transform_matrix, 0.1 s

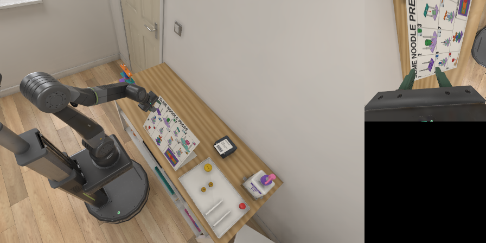R 432 16 1079, 51 3 -86, -85 -10 -51, 51. Base. Camera 73 -548 1928, 42 38 -83, 78 -61 11
matrix: 0.105 -0.852 0.513 0.432 -0.994 -0.103 0.033 0.016 0.025 -0.514 -0.858 1.079; gripper: 0.051
base: 0.000 0.000 0.000

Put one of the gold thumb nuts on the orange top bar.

matrix: 0.089 -0.859 0.504 0.425 -0.987 -0.142 -0.069 -0.050 0.131 -0.492 -0.861 1.076
